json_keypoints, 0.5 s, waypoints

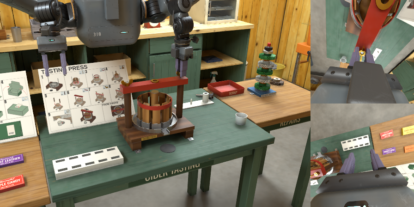R 507 -299 1150, 34 -1 -94, 0 -100 1, 47. L 417 226 1056, -1 1 -100, -97 -23 1, 20. Base. Camera 1601 -339 1518, -85 32 -42, 35 94 1
{"right": {"points": [465.7, -298.8, 1262.2, 507.0, -265.9, 1149.4, 507.0, -333.0, 1149.8]}, "left": {"points": [418.2, 224.6, 1176.4, 397.7, 221.3, 1056.6, 436.8, 230.3, 1056.3]}, "base": [0.0, 0.0, 0.000]}

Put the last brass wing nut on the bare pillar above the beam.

{"right": {"points": [465.7, -298.7, 1262.2, 507.0, -265.8, 1149.4, 507.0, -332.9, 1149.8]}, "left": {"points": [418.1, 224.6, 1175.5, 378.2, 216.9, 1055.8, 456.1, 234.9, 1055.3]}, "base": [-0.1, 0.0, 0.000]}
